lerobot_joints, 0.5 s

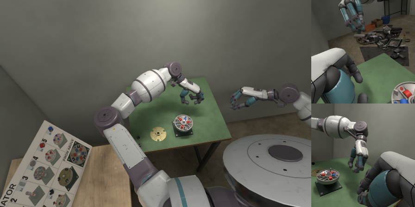R joints 51 76 -21 126 108 -46 -3, 565 -223 185, -8 50 -86, 75 60 28, 0, tips 20 51 153, 30 65 155, 5 64 154. L joints 106 32 -80 88 120 -75 -42, 664 -16 109, -33 -1 -94, 14 99 -6, 14, tips 24 -34 133, 26 -83 135, 9 -54 93. Torso joints 428. Base. Camera 45 285 1029, 58 -8 -81, -13 -99 0
{"right_j1.pos": 50.7, "right_j2.pos": 76.0, "right_j3.pos": -21.5, "right_j4.pos": 125.9, "right_j5.pos": 107.9, "right_j6.pos": -45.8, "right_j7.pos": -2.6, "right_grip.pos": 0, "right_thumb_x.pos": 20.3, "right_thumb_y.pos": 50.8, "right_thumb_z.pos": 152.6, "right_index_x.pos": 29.8, "right_index_y.pos": 65.0, "right_index_z.pos": 154.6, "right_middle_x.pos": 5.5, "right_middle_y.pos": 63.7, "right_middle_z.pos": 154.3, "left_j1.pos": 105.5, "left_j2.pos": 32.3, "left_j3.pos": -80.4, "left_j4.pos": 88.1, "left_j5.pos": 120.4, "left_j6.pos": -74.9, "left_j7.pos": -42.2, "left_grip.pos": 12, "left_thumb_x.pos": 24.2, "left_thumb_y.pos": -34.3, "left_thumb_z.pos": 133.0, "left_index_x.pos": 25.8, "left_index_y.pos": -82.7, "left_index_z.pos": 135.1, "left_middle_x.pos": 8.5, "left_middle_y.pos": -54.1, "left_middle_z.pos": 93.2, "t1.pos": 427.8, "forward.pos": 0.0, "left.pos": 0.0, "turn_left.pos": 0.0}

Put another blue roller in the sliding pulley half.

{"right_j1.pos": 50.5, "right_j2.pos": 76.1, "right_j3.pos": -21.4, "right_j4.pos": 125.9, "right_j5.pos": 108.0, "right_j6.pos": -45.7, "right_j7.pos": -2.7, "right_grip.pos": 0, "right_thumb_x.pos": 21.3, "right_thumb_y.pos": 54.0, "right_thumb_z.pos": 152.5, "right_index_x.pos": 30.0, "right_index_y.pos": 62.4, "right_index_z.pos": 153.6, "right_middle_x.pos": 6.0, "right_middle_y.pos": 62.8, "right_middle_z.pos": 153.7, "left_j1.pos": 104.3, "left_j2.pos": 23.2, "left_j3.pos": -81.7, "left_j4.pos": 71.0, "left_j5.pos": 120.9, "left_j6.pos": -65.4, "left_j7.pos": -26.1, "left_grip.pos": 12, "left_thumb_x.pos": 24.2, "left_thumb_y.pos": -34.6, "left_thumb_z.pos": 133.0, "left_index_x.pos": 25.8, "left_index_y.pos": -82.2, "left_index_z.pos": 135.1, "left_middle_x.pos": 8.5, "left_middle_y.pos": -54.1, "left_middle_z.pos": 92.5, "t1.pos": 427.9, "forward.pos": 0.0, "left.pos": 0.2, "turn_left.pos": 0.0}
